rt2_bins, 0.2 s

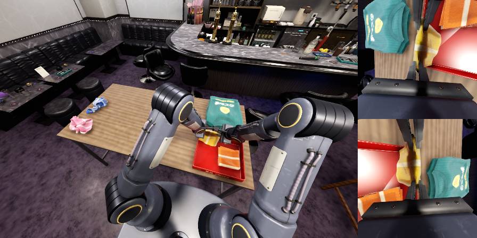R 538 -134 148, 48 25 -84, 87 0 50, 8. L 538 -32 149, 49 -24 -84, -86 0 -50, 7. Base. Camera 49 18 823, 62 16 -76, 25 -97 0

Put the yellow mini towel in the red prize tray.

0 122 127 124 126 123 128 241 121 127 123 128 123 128 243 128 128 128
